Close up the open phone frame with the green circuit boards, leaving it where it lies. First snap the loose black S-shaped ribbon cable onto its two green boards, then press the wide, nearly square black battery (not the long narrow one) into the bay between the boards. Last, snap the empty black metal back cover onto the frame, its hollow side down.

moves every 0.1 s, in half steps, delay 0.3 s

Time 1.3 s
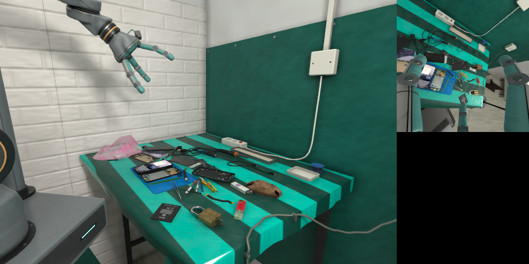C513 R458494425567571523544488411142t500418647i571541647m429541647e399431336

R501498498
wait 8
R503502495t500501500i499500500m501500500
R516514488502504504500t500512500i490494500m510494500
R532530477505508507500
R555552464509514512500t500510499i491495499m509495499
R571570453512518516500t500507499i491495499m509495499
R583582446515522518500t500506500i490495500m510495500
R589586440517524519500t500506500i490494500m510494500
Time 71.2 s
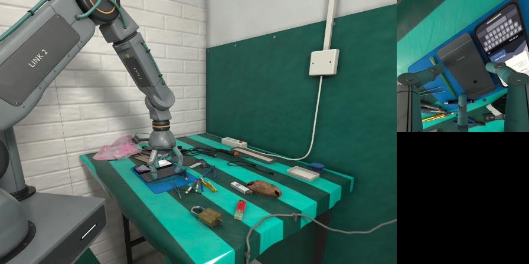C513 R463577425500600500544500590085t500451647i549528647m459523646e434455381

R490484517t500505500i496498500m504498500
R488488521t500505500i495498500m504498500
R491492516t500505500i495498500m504498500
Rt500505500i496498500m504498500
Rt500505500i496497500m504498500
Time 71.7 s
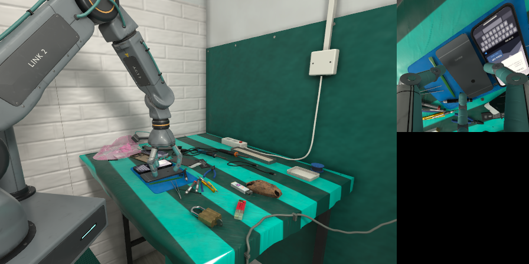C513 R463576426500600500544500590077t500456647i545526647m463521646e433455382

Rt500505500i496497500m504498500
Rt500505500i496497500m504497500
Rt500505500i496498500m504497500
Rt500505500i496498500m504497500
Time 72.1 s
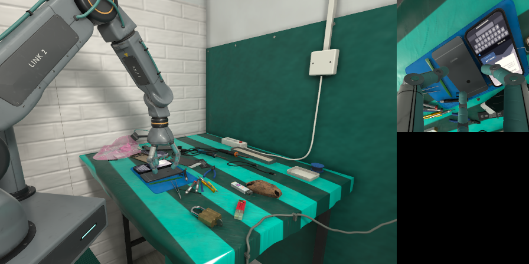C513 R461575428500600500544500590067t500462647i541524647m467519647e432455382

Rt500505500i496498500m504498500
Rt500505500i496498500m504498500
Rt500505500i496498500m504498500
Rt500505500i496497500m504498500
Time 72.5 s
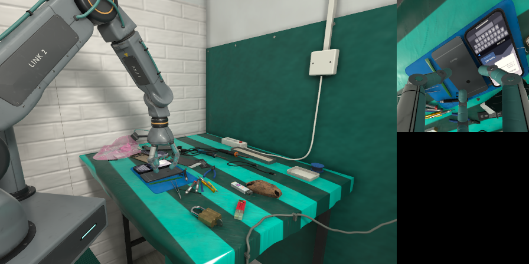C513 R461575428500600500544500590055t500468647i536521647m471516647e432455382

Rt500518500i486492501m511494502
Rt500516500i490494503m511494501
Ri489494502m513493500
Ri486492499m509495498
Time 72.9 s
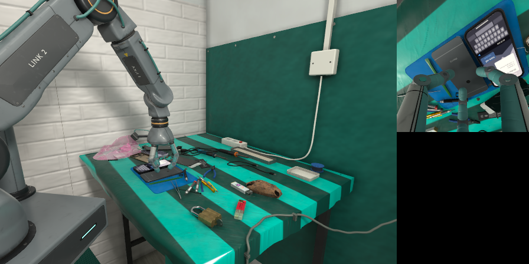C513 R461575428500600500544500590044t500474647i532518647m476514647e432455382

Ri486492498
Rm503498499
Ri495497498
Ri498499499
